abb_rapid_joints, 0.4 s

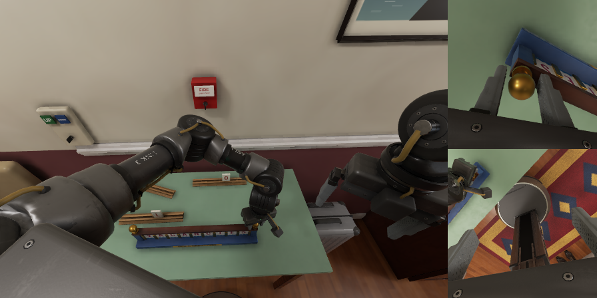R joints 141 23 -112 138 -54 30 -144, 363 -151 494, 0 0 -100, -18 -98 0, 110. L joints 76 0 -109 91 -71 -15 38, 436 9 129, 0 0 -100, -60 80 0, 37. Torso joints 934. Head 20 45. Camera 146 28 813, 66 24 -71, 34 -94 0
T_ROB_R: MoveAbsJ [141.4,22.6,-112.2,138.1,-54.0,30.3,-143.8], vmax, fine, tool0;
T_ROB_R: g_MoveTo 110.0;
T_ROB_L: MoveAbsJ [75.7,-0.2,-109.3,91.0,-70.8,-15.5,37.9], vmax, fine, tool0;
T_ROB_L: g_MoveTo 37.1;
Set_torso [934.0];
Set_head [20.1,45.0];

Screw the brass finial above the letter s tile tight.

T_ROB_L: MoveAbsJ [74.7,-0.1,-107.9,90.6,-72.2,-16.4,88.3], vmax, fine, tool0;
